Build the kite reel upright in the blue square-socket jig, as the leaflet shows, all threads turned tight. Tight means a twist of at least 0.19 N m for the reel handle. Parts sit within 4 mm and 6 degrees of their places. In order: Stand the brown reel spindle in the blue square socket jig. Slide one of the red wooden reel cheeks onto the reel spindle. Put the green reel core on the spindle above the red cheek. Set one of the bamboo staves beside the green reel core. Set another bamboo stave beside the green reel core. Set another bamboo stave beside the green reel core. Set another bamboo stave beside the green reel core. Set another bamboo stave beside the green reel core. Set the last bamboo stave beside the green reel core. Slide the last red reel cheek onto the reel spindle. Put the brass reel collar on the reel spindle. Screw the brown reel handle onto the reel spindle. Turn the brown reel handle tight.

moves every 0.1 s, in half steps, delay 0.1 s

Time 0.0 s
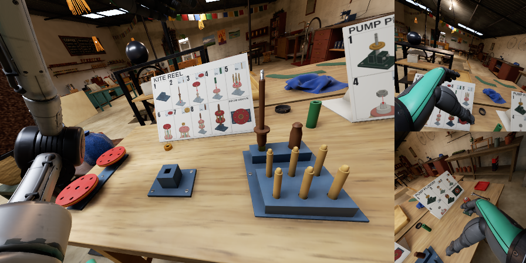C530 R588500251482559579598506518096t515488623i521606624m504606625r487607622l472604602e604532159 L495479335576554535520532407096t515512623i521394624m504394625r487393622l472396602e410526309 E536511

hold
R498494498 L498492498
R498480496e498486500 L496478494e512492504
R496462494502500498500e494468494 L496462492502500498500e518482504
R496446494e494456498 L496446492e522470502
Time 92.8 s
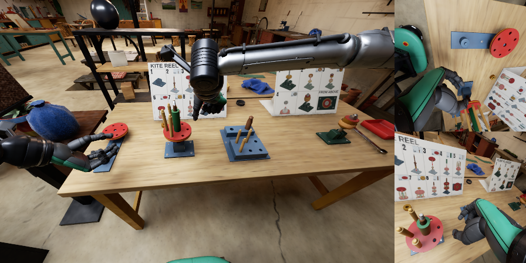C543 R504567341474596512551503586015t515526625i515568625m507543574r490540566l478539559e587511287 L429581322566514573510401510031t516476624i524430626m506429625r490460566l478461559e370526214 E495532

R573516511502462502500
R573516511500460502500
R573518511500460502500
R573518511502460502500e565538437
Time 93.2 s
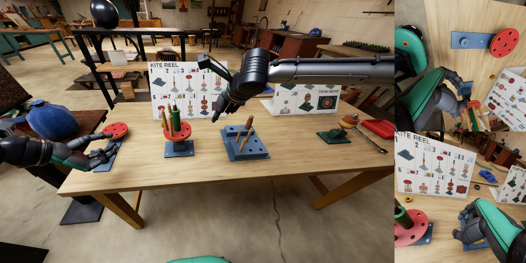C543 R518571343470595505525503597015t515526625i515568625m507543574r490540566l478539559e604519277 L429581322566514573510401510031t515476624i524430626m506429625r490460566l478461559e370525213 E495532

R573518511502462504500e553532440
R573516511502462504500
R573518511502460502500
R573518511502460502500
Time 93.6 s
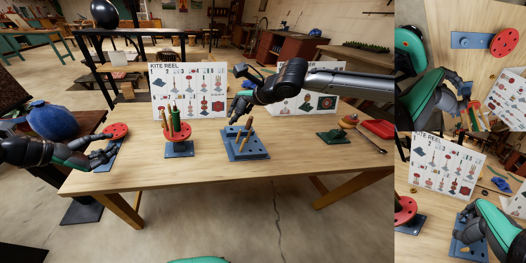C542 R532575346468595497499502600015t515526625i515568625m507543574r490540566l478539559e614526266 L429581322566514573510401510031t516476624i524430626m506429625r490460566l478461559e370526214 E495532

R571516511502460502500
R571516511502460502500
R566518509502462502500
R560520509500466502500
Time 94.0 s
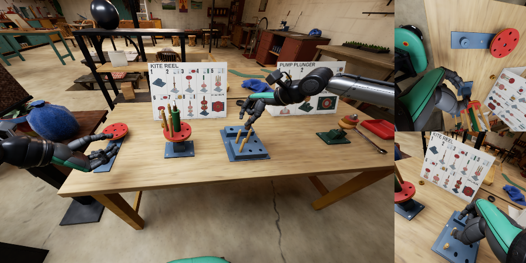C543 R546578348468594489471502596015t515526625i515568625m507543574r490540566l478539559e618530261 L429581322566514573510401510031t515476624i524430626m506429625r490460566l478461559e370526214 E495532

R544534506500474500500
R526548505500484500500
R510556502
R502550500
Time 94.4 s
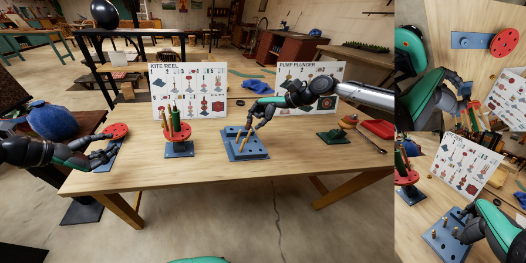C543 R554586350469594484456502590015t515526625i515568625m507543574r490540566l478539559e618533261 L429581322566514573510401510031t515476624i524430626m506429625r490460566l478461559e370526214 E495532

R500540498e498502504
R500532500
R500518500502500500500
hold
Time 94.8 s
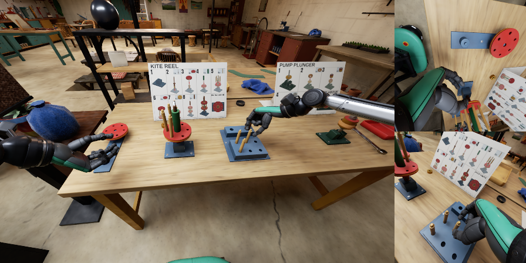C542 R554594350469594483456501590015t515526625i515568625m507543574r490540566l478539559e617534262 L429582322566514573510401510031t515476624i524430626m506429625r490460566l478461559e370526214 E495532

hold
hold
R500498502500500498500
Rt500504500i500498500
R500498502t500506500i500496500
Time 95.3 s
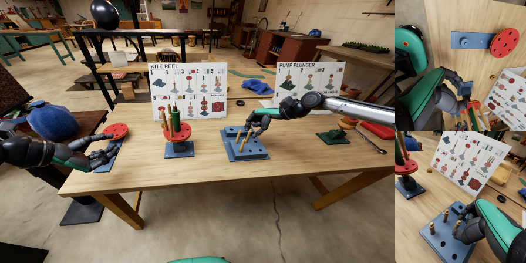C542 R554595350470594484456501590015t515526625i515568625m507543574r490540566l478539559e617534262 L429582322566514573510401510031t516476624i524430626m506429625r490460566l478461559e370526214 E495532

Rt500506500
Rt500505500i500496500
Rt500505500i500496500
Rt500505500i500496500
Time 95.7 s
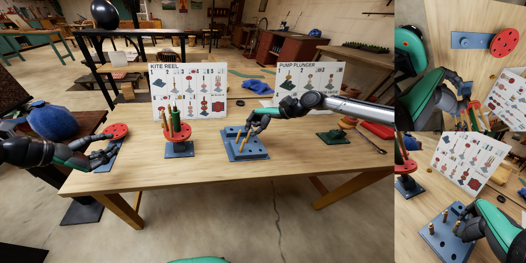C542 R554594350470594484456501590005t515533625i515564625m507543574r490540566l478539559e617534263 L429582322566514573510401510031t515476624i524430626m506429625r490460566l478461559e370526214 E495532

Rt499505500i500496500
Rt500505500i501495500
Rt500502499i500498499
Rt501506497i501494497m500500498r500500499l501500499
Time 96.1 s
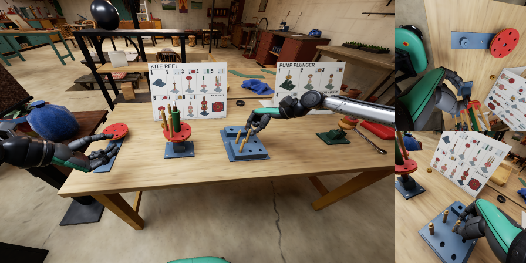C542 R554594350470594484456501590000t515537625i516561626m507543574r490540566l478539559e617534263 L429582322566514573510401510031t515476624i524430626m506429625r490460566l478461559e370526214 E495532

Rt501510496i501490496m500500497r500500497l501501497
Ri501491497m500500497
Rm500500497r500500497l501500497
Rm500500497r500500497l501500498
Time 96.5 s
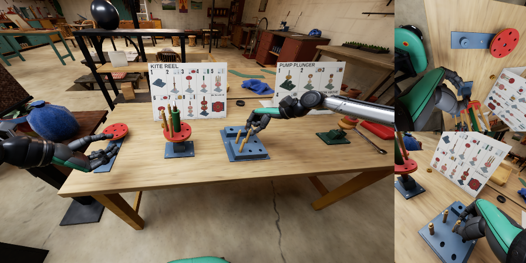C542 R554594350470594484456501590000t515537624i516560625m507543571r490540563l479540557e617534263 L429582322566514573510401510031t515476624i524430626m506429625r490460566l478461559e370526214 E495532

Rm500500497l500500498
Rm500500497r500500497l500500498
R500490500
R500474500m500500497r500501497l500501498
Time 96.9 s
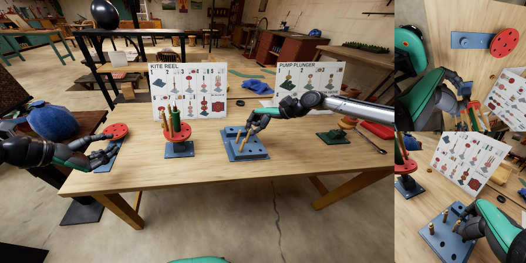C542 R554594350470594484456501590000t515537624i516560625m507544567r490540560l479540554e617534262 L429582322566514573510401510031t515476624i524430626m506429625r490460566l478461559e370526214 E495532

R500456500
R500446498m500500497l500501498
R500434498
R500422500m500501498r500501499l500501499
